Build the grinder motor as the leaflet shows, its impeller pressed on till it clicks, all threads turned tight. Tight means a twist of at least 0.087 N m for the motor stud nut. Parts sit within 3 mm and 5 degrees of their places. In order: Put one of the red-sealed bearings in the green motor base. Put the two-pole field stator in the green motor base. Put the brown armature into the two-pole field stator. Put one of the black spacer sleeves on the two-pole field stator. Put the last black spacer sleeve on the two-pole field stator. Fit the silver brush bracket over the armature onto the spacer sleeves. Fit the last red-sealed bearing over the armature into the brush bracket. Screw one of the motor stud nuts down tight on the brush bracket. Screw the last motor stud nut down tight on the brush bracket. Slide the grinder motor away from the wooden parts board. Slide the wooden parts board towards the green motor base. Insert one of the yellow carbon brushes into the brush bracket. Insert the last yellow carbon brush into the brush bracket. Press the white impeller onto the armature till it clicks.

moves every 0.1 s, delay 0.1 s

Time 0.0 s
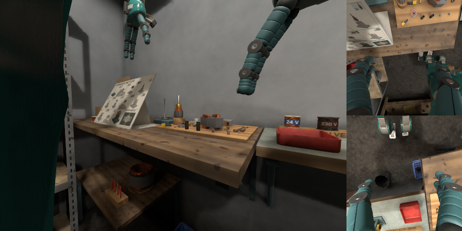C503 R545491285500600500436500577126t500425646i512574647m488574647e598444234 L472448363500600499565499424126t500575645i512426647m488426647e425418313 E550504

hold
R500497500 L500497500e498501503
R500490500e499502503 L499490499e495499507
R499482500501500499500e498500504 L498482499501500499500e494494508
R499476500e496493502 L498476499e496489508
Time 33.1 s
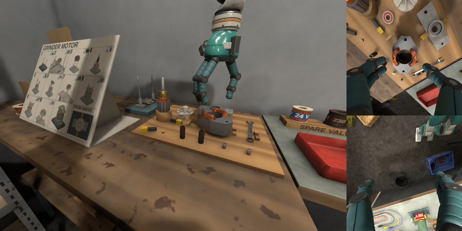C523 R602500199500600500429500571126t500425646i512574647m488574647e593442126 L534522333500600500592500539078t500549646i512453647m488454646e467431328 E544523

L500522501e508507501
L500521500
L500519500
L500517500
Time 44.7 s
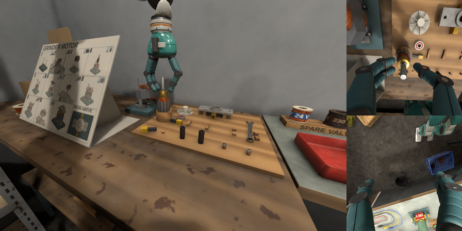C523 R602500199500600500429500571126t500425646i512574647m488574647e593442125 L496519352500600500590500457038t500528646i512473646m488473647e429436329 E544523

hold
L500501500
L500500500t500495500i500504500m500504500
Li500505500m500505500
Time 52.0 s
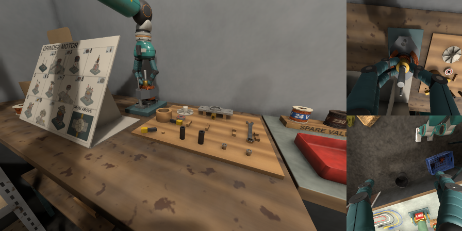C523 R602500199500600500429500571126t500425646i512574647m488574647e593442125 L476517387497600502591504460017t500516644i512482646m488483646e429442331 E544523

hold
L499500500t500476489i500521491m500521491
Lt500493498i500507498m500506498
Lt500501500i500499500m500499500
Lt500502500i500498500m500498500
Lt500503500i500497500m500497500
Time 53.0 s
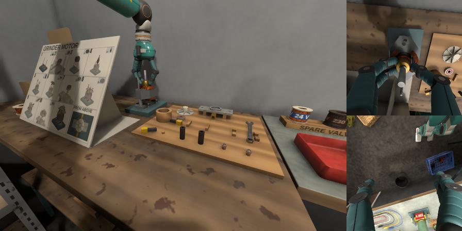C523 R602500199500600500429500571126t500425646i512574647m488574647e593443125 L475518387497600502591504460032t500525645i512475647m488476647e429442331 E544523

Lm500499500
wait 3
L500499500
hold
hold
L500498500i500501500m500501500
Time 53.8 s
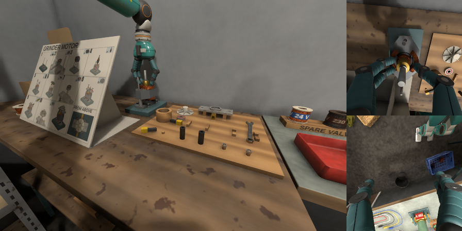C523 R602500199500600500429500571126t500425646i512574647m488574647e593443125 L475517387497600503591504460038t500528645i512473647m488473647e428442331 E544523

L500487500t500496500i500505500m500505500
L500474499
L501461498t500496500i500505500m500505500
L502456495t500496500i500505500m500505500
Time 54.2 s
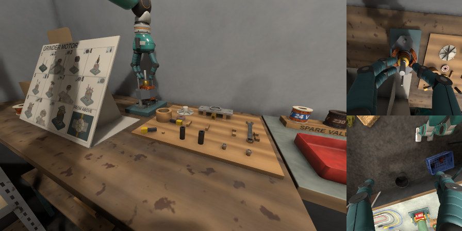C523 R602500199500600500429500571126t500425646i512574647m488574647e593443125 L476504386498600503591503460029t500524645i512478647m488478647e427439330 E544523

L510464482500499500500t500497499i500502499m500503499
L518478467499497500500t500487496i500510497m500510497
L524489457499497500500t500497499i500503499m500503499e493491493
L526496453499497500500t500490497i500508498m500508498e495491494
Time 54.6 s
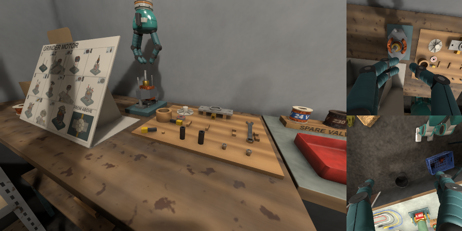C523 R602500199500600500429500571126t500425646i512574647m488574647e593443125 L483496374498600502593503462014t500515643i512484645m488485645e424435327 E544523

L526500453499497499500t500505503i500497502m500496502e497494496
L526500453499497499500e501495498
L526501453499497499500e505494499
L526499453499497499500e508492499
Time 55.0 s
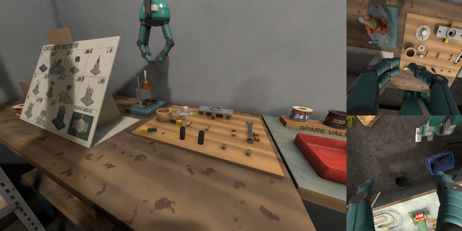C523 R602500199500600500429500571126t500425646i512574647m488574647e593443125 L496496350499600502594502467021t500520646i512482647m488481647e425432326 E544523

L525500453499497499500t500501500e512492500
L526501452499497499500i500499500e516490500
L526501452499497499500
L525504455499498499500
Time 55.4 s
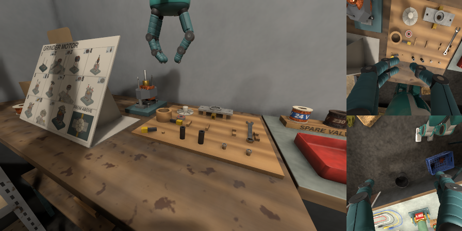C523 R602500199500600500429500571126t500425646i512574647m488574647e593442125 L505496331500600501596501471022t500520646i512481647m488481647e431428325 E544523

L519521467499498500500
L512538479
L505547491e516508507
L502548498e512509508
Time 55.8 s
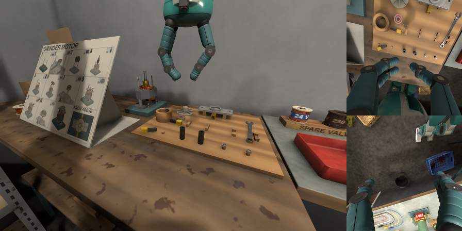C523 R602500199500600500429500571126t500425646i512574647m488574647e593442125 L511510321499600501596501473022t500520646i512481647m488481647e440428328 E544523

L500543500
L500537501
L500528501
R500500500 L500521501
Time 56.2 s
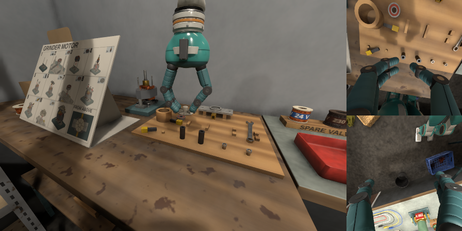C523 R602500199500600500429500571126t500425646i512574647m488574647e593442125 L511526321499600500596501473022t500520646i512481647m488481647e445433331 E544523

L500512500
hold
hold
hold
hold
